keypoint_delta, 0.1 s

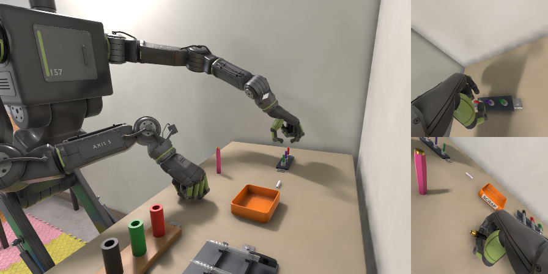R -48 333 559, 3 100 7, 94 0 -35, 0, tips 17 34 106, 19 52 107, 6 45 63, -10 43 56, -22 42 50. L 270 255 771, 0 100 0, -100 0 6, 11, tips 18 -28 107, 17 -66 108, 6 -43 74, -10 -40 66, -22 -39 60. Base. Camera 1087, -1 27 96, 100 4 0

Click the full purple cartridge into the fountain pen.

R500502500499501499499501499t500506497i502491495m500500500r500499500l501500500 L500500500496501500505501500t500500500i500500500m500499500r500500500l500500500 B500500500
